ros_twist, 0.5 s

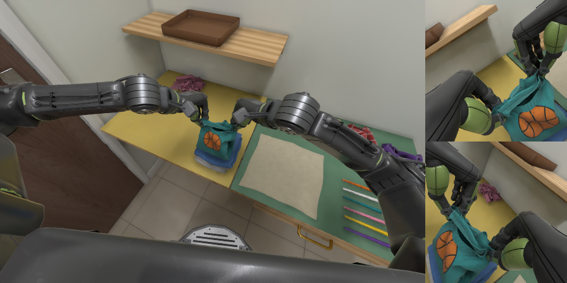R 441 -29 216, 9 27 -96, 94 30 17, 0, tips 15 38 126, 20 54 127, 4 52 126, -12 47 122, -28 49 109. L 450 72 217, 7 -25 -97, -89 43 -17, 4, tips 14 -32 125, 20 -51 126, 5 -50 127, -13 -47 121, -27 -49 109. Base. Head 6 54. Camera 95 8 601, 58 6 -81, 10 -99 0

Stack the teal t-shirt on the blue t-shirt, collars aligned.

right_twist: {linear: {x: -0.008, y: 0.003, z: -0.040}, angular: {x: 0.00, y: 0.02, z: 0.02}}
right_gripper: {position: 0.000}
right_thumb: {thumb_x: 0.000, thumb_y: 0.000, thumb_z: 0.000}
right_index: {index_x: 0.000, index_y: 0.000, index_z: 0.000}
right_middle: {middle_x: 0.000, middle_y: 0.000, middle_z: 0.000}
right_ring: {ring_x: 0.000, ring_y: 0.000, ring_z: 0.000}
right_little: {little_x: 0.000, little_y: 0.000, little_z: 0.000}
left_twist: {linear: {x: -0.008, y: 0.003, z: -0.040}, angular: {x: 0.01, y: 0.03, z: -0.01}}
left_gripper: {position: 0.000}
left_thumb: {thumb_x: 0.000, thumb_y: 0.000, thumb_z: 0.000}
left_index: {index_x: 0.000, index_y: 0.000, index_z: 0.000}
left_middle: {middle_x: 0.000, middle_y: 0.000, middle_z: 0.000}
left_ring: {ring_x: 0.000, ring_y: 0.000, ring_z: 0.000}
left_little: {little_x: 0.000, little_y: 0.000, little_z: 0.000}
cmd_vel: {linear: {x: 0.000, y: 0.000}, angular: {z: 0.000}}
head: {pan: 0.00, tilt: 0.00}
